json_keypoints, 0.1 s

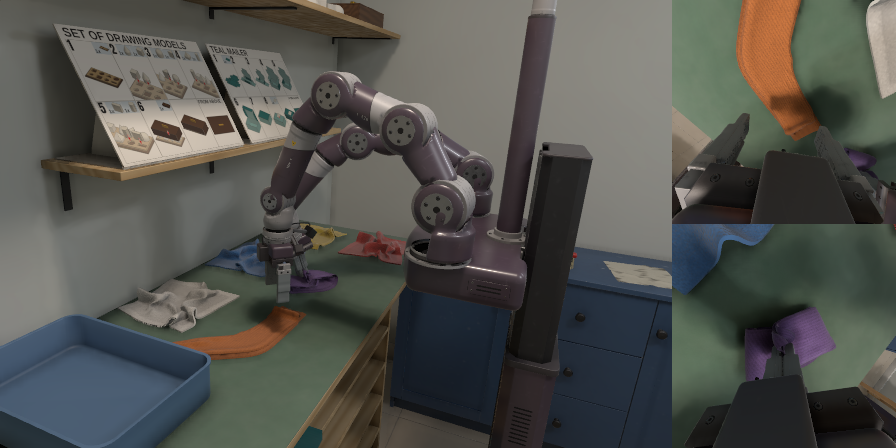R 495 -91 909, -14 -33 -93, -59 -73 35, 6. L 438 167 971, 0 0 -100, 70 -71 0, 94. Base. Camera -75 1094 1463, 35 -89 -29, -92 -38 5
{"right": {"points": [512.5, -50.7, 1020.8, 502.9, -81.5, 904.6, 487.8, -100.1, 913.6]}, "left": {"points": [437.7, 166.8, 1090.5, 477.9, 126.3, 970.5, 397.8, 207.5, 970.5]}, "base": [0.0, 0.0, 0.000]}

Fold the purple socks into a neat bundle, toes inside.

{"right": {"points": [512.3, -52.7, 1020.9, 502.5, -83.8, 904.8, 487.8, -101.9, 913.5]}, "left": {"points": [437.2, 165.7, 1090.5, 477.3, 125.2, 970.6, 397.3, 206.4, 970.5]}, "base": [-0.1, -0.2, 0.000]}
